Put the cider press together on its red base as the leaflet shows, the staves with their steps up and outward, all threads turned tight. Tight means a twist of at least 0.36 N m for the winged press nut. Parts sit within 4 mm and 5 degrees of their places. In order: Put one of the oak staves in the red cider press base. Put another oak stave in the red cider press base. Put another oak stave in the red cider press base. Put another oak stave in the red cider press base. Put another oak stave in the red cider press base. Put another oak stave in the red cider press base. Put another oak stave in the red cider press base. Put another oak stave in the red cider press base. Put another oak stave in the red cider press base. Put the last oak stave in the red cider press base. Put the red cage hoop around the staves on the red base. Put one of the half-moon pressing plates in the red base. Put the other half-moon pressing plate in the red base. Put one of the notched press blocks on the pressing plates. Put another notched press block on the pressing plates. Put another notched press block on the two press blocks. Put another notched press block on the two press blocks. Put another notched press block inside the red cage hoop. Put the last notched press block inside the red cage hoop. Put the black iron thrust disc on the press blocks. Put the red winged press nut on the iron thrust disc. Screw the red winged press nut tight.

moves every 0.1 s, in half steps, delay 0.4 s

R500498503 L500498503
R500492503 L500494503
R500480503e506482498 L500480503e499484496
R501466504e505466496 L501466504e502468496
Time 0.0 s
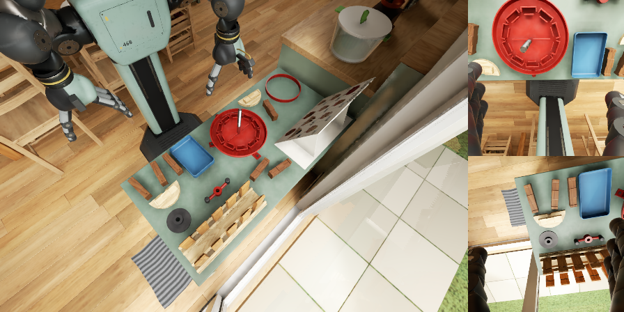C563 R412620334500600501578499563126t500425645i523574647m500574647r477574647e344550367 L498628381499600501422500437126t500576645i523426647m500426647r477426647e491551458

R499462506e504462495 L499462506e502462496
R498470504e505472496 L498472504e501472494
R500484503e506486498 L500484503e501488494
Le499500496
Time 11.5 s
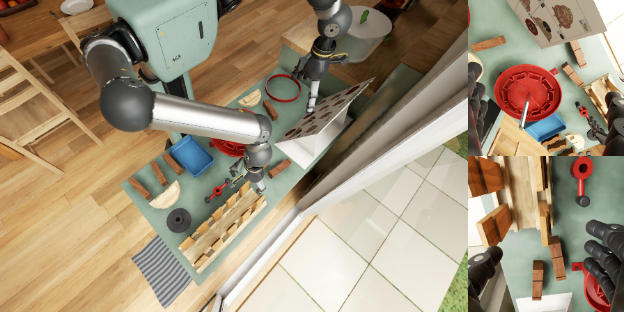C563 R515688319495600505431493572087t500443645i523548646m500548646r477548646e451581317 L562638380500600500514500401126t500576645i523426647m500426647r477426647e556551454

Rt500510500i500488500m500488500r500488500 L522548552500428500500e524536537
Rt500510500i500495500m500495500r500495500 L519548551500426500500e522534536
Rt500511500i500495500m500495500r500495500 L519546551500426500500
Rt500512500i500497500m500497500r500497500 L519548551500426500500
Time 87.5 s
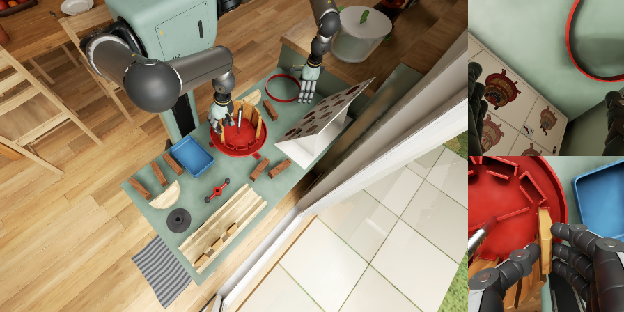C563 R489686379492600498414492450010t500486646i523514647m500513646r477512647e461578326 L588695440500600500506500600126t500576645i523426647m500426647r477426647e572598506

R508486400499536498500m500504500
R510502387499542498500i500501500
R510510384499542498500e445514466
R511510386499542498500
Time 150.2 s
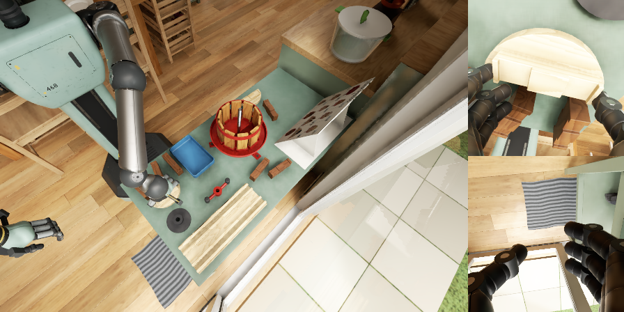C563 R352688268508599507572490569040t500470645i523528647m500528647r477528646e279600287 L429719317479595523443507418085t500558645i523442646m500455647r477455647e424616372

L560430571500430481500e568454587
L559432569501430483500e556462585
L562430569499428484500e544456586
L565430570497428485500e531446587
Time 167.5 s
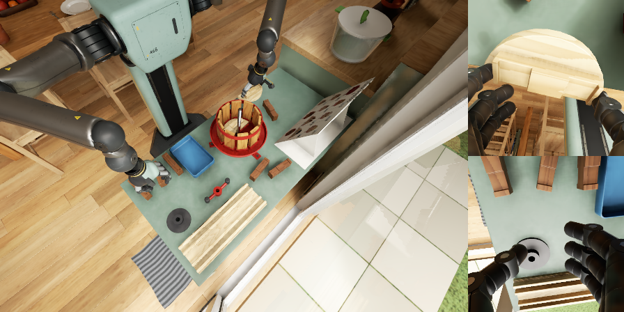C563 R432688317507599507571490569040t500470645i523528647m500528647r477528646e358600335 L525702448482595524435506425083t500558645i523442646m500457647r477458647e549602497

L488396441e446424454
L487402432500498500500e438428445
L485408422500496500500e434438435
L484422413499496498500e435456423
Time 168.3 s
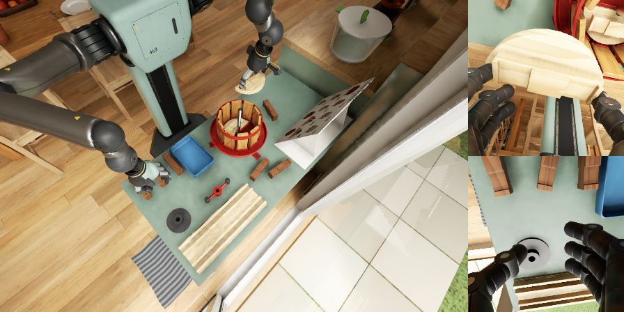C563 R432688317507599507571490569040t500470645i523528647m500528647r477528646e359600335 L519659419482596523437507422083t500558645i523442646m500458647r477459647e529568478

L485532403499496498500
L491570434
L497594473
L501584497
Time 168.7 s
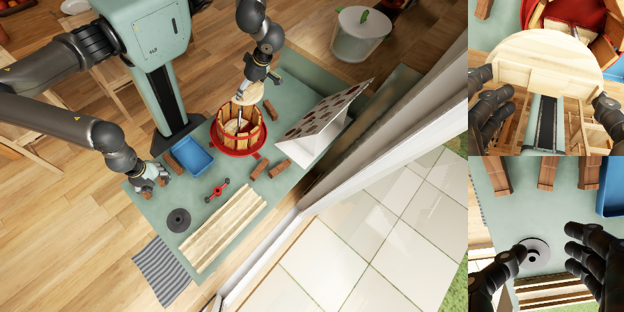C563 R432688316507599507571490569040t500470645i523528647m500528647r477528646e359600335 L515650395482596522439507421083t500558645i523442646m500458647r477459647e513563458

L502556506e532540494
L501526504
L499506503
hold
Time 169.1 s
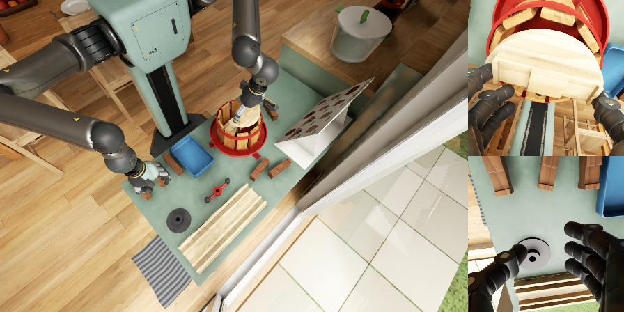C563 R432688316507599507571490569040t500470645i523528647m500528647r477528646e359600335 L513667382482596522440507420083t500558645i523442646m500458647r477459647e509574442

hold
L501498504
hold
L502498506
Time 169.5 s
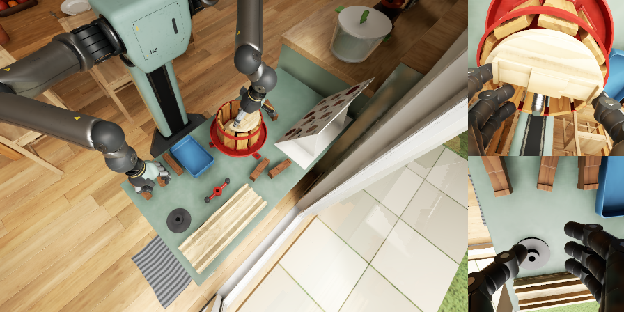C563 R432688316508599507571490569040t500470645i523528647m500528647r477528646e358600335 L514672382482596522440507420083t500558645i523442646m500458647r477459647e514579441

hold
hold
hold
L491510515494498499500
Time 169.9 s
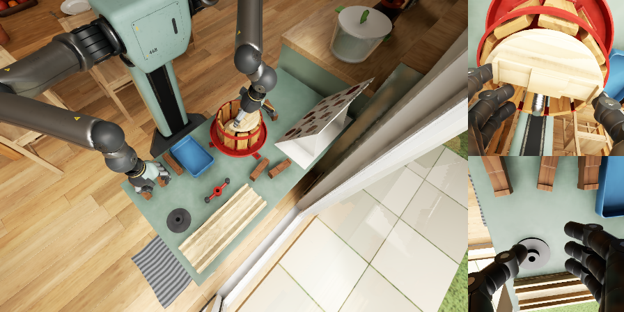C563 R432688316507599507571490569040t500470645i523528647m500528647r477528646e358600335 L514672382482596521440507420083t500558645i523442646m500458647r477459647e514579442

L484524523490498499500
L488542518
L495556508
L497562502
L498560501
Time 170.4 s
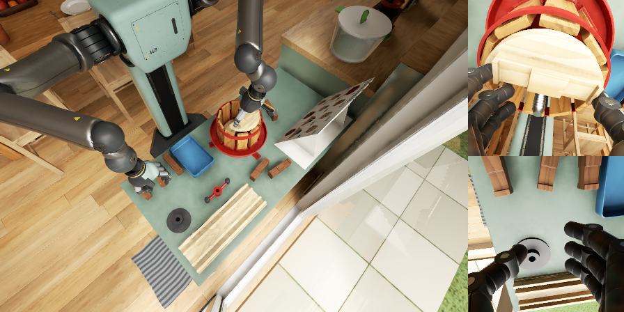C563 R432688316508599507571489569040t500470645i523528647m500528647r477528646e358600335 L513673383483596520441506420083t500558645i523442646m500458647r477459647e516579444

L499554503498500501500
L501552504
L501548504
L499544503
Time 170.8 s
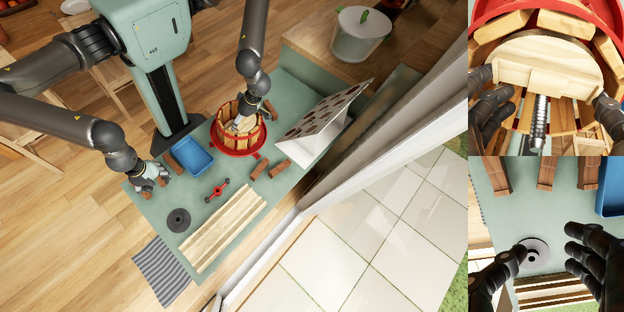C563 R432688316507599507571490569040t500470645i523528647m500528647r477528646e358600335 L511685385482597517441504419083t500558645i523442646m500458647r477459647e522585445

L498536501499500498500
L500528500
L499516503
hold
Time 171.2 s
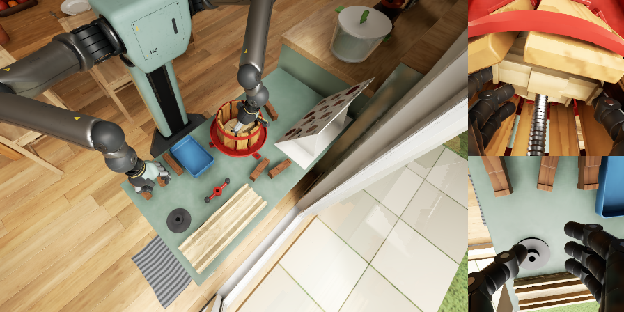C563 R432688317507599507571490569040t500470645i523528647m500528647r477528646e358600335 L511697385481597517441503419083t500558645i523442646m500458647r477459647e525593443

hold
L501496502499500498500
hold
L499500503
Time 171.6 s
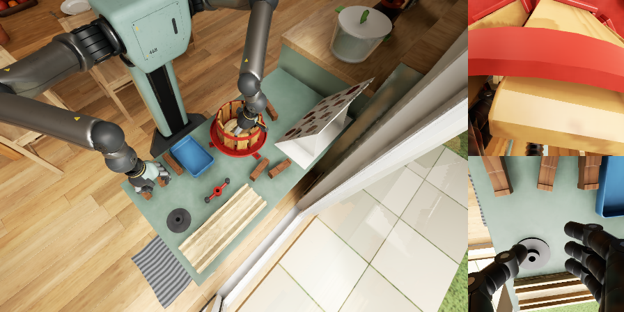C563 R432688316508599507571490569040t500470645i523528647m500528647r477528646e358600335 L511703385482597517441503419083t500558645i523442646m500458647r477459647e525597442

L501504502499498498500
L501508502
L499508503
L499510503
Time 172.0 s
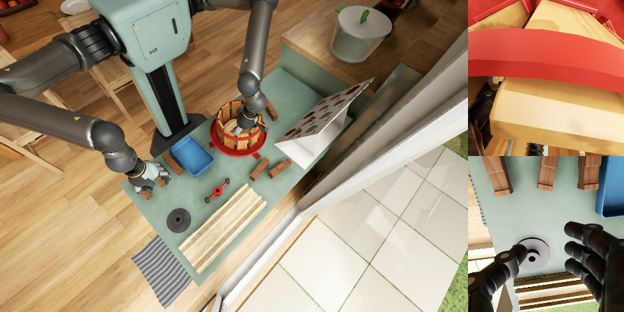C563 R432688316508599507571490569040t500470645i523528647m500528647r477528646e358600335 L511703385483597517441503419082t500558645i523442646m500458647r477459647e525597442

L499510503
L499506503
L499498503
hold
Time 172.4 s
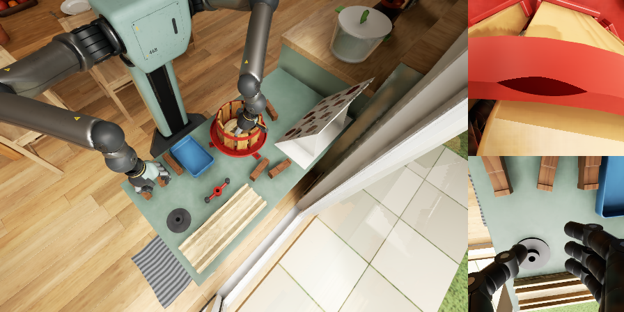C563 R432688316507599507571490569040t500470645i523528647m500528647r477528646e358600335 L512705385483597516442503419082t500558645i523442646m500458647r477459647e526598442

hold
hold
hold
hold
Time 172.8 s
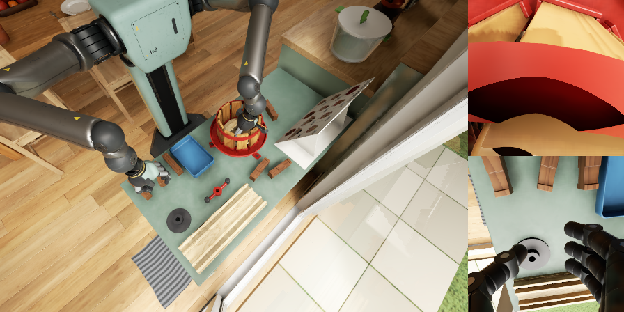C563 R432688316508599507571490569040t500470645i523528647m500528647r477528646e358600335 L512706385483597517442504419082t500558645i523442646m500458647r477459647e525598441

Lt500490501i500512501
L499496503t500497500i500504500
Lt500501500i500500501
Li500500501m500499500r500499500
Lt500501500m500498500r500498500
L499494503t500501500i500500499
L499480503t500504500i500498500m500496500r500496500
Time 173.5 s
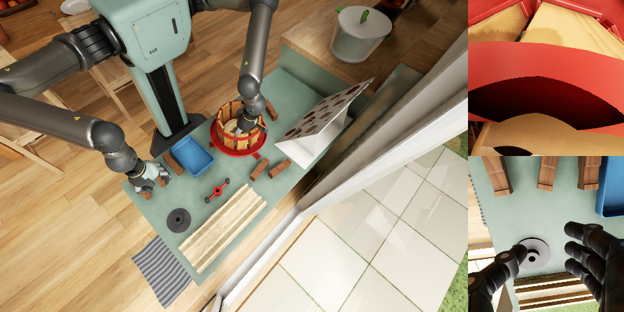C563 R432688316507599507571490569040t500470645i523528647m500528647r477528646e358600335 L512706385483597516442504419082t500558645i523441646m500458647r477459647e526598441

L501462504t500506499i500494500m500491500r500491500
L501438504t500504499m500489500r500489500
L499418503t500501499m500490500r500489500
L499408503
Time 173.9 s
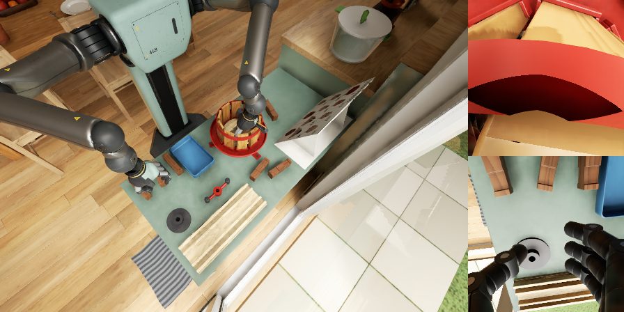C563 R432688316507599507571490569040t500470645i523528647m500528647r477528646e358600335 L512706385483597516442503419085t500559645i523439646m500457647r477457647e526598442

L501408504t500498500r500497500
L501422504t500497501
L499442503t500496501i500502500
L499468503i500503501
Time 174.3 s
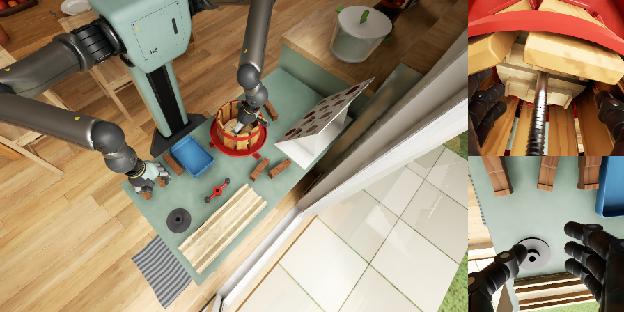C563 R432688316507599507571490569040t500470645i523528647m500528647r477528646e358600335 L512693385483597516442503419099t500563645i523435647m500446647r477447647e525590444

Lt500498500i500504500
Li500504500
Li500503500
Li500503500
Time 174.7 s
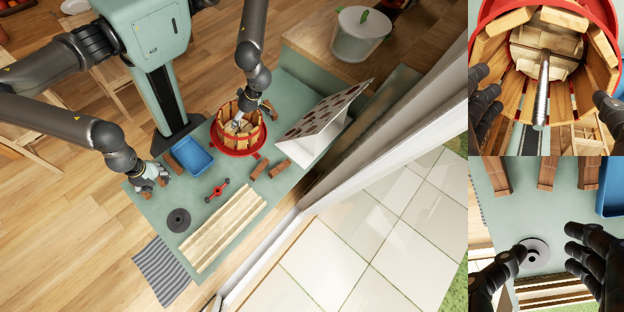C563 R432688317508599507571490569040t500470645i523528647m500528647r477528646e358600335 L512677385483597516442503419099t500560645i523434646m500444647r477444647e522581448

Li500503500
Li500503500
L498500501i500503500
hold
L499498503
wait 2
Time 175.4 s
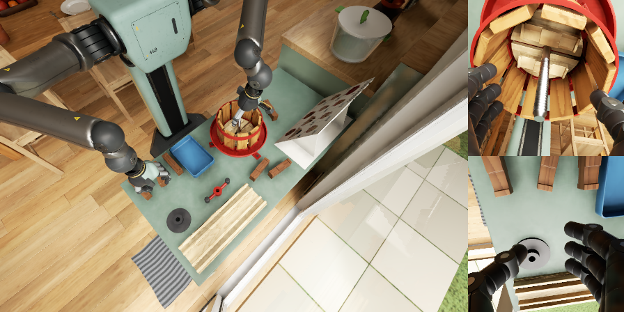C563 R432688316507599507571490569040t500470645i523528647m500528647r477528646e358600335 L512675385483597516442503419097t500558645i523441647m500444647r477444647e521580448

R490502485499516503500 L487498502500486500500t500504500i500496500m500496500r500496500
R482508464499534506500 L473498499500470500500t500508500i500493500m500492500r500492500
R472514442500554507500 L457496497502452499500t500510500i500490500m500490500r500489500
R463518424498570508500 L445496495504436499500t500511500i500490500m500489500r500489500
R458520417497578509500 L437496495506428501500t500509501i500493501m500490500r500492500
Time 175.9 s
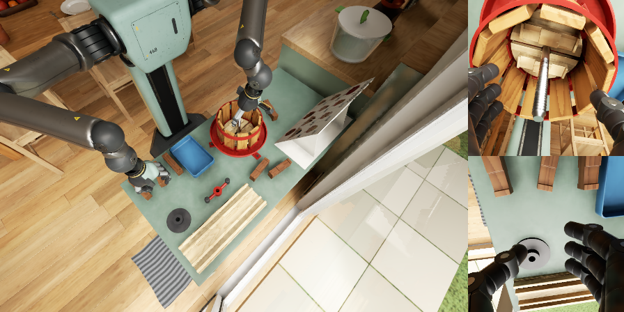C563 R432688316507599507572490568040t500470645i523528647m500528647r477528646e358600335 L511675385483597516443503418097t500558645i523443647m500443647r477444647e521580447

R460518421494574509500e522508493 L437494495506428501500i500493500r500494500
R469514437494558506500e524502494 L437494495507426503500t500505500i500496500
R478508459496540505500 L437496495508426505500
R488502482497522502500 L436496494509426506500
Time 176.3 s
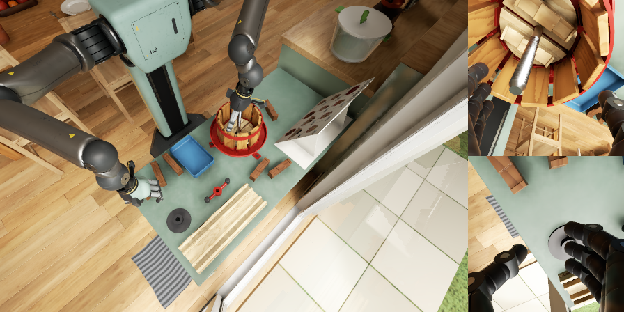C563 R425692301504600504595495530040t500470645i523528647m500528647r477528646e359602334 L501675383478597511480506402122t500570645i523431647m500430647r477431647e525584449

L436494494510426508500
L436494494511428510500e508530495
L436496494512428511500e506532491
L438500493513428513500e504534488
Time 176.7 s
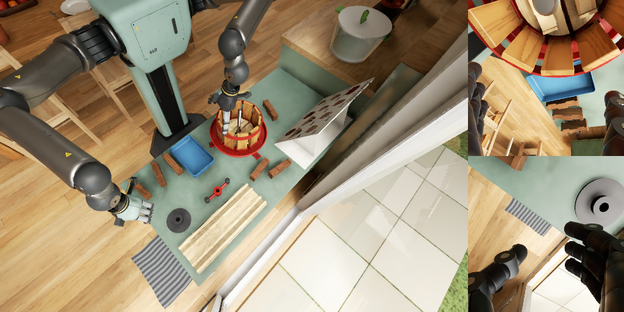C563 R419695289500600501600500491040t500470645i523528647m500528647r477528646e363604333 L487674381473596502534512407126t500576645i523426647m500426647r477426647e530591450

L439504490514430515500
L440510484515430516500
L442516480516430518500
L444522477518430520500
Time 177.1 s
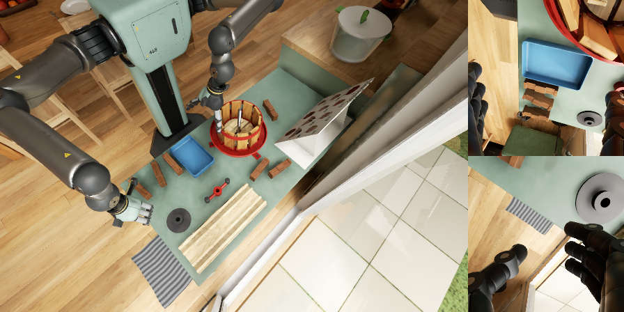C563 R419695288500600500599500490040t500470645i523528647m500528647r477528646e363604333 L473673379467594494576523440126t500576645i523426647m500426647r477426647e532598449

L446526475518432520500
L448532472519432521500
L450538468521432522500
L453542464521436522500
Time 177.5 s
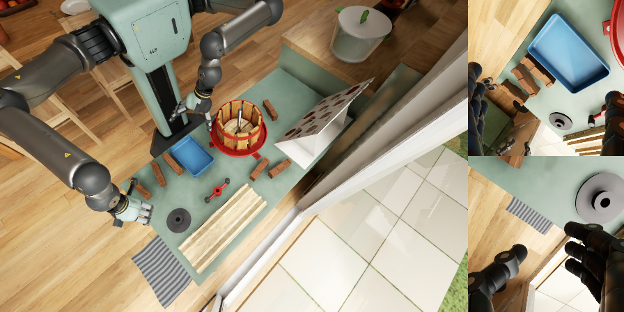C563 R419695288500600500599500490040t500470645i523528647m500528647r477528646e363604333 L459676374461591487592538490126t500576645i523426647m500426647r477426647e531607445

L452546462521436525500
L452548462522436526500e474564479
L453548461523436528500e470564479
L452548459524436530500e466568481
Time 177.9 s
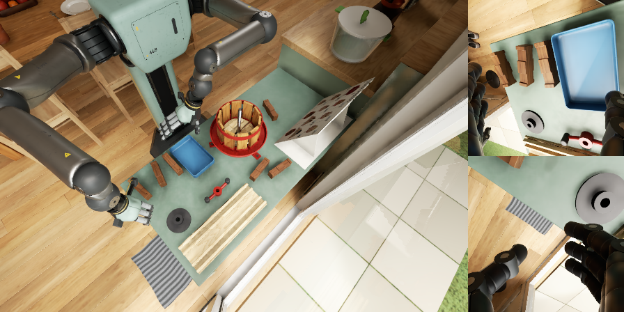C563 R419695288500600500600500490040t500470645i523528647m500528647r477528646e363604333 L448684367456587480577549542126t500576645i523426647m500426647r477426647e528620439

L451548461526438529500
L452548462527438530500
L453546461526440533500
L453548461526442533500
